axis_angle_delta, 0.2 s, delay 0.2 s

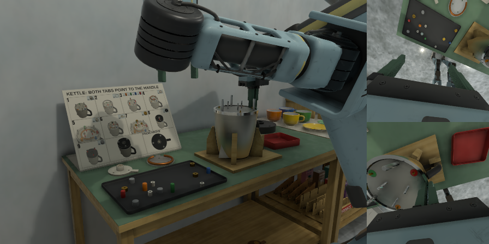R 427 -74 202, 0 -1 -100, -25 -97 1, 5. L 394 344 337, -1 -1 -100, 2 -100 1, 110. Base. Camera -159 874 395, 69 -68 -23, -70 -71 0

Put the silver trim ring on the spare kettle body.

right position: 0.0 0.0 0.0; gripper: 1.6
left position: 0.0 0.0 0.0
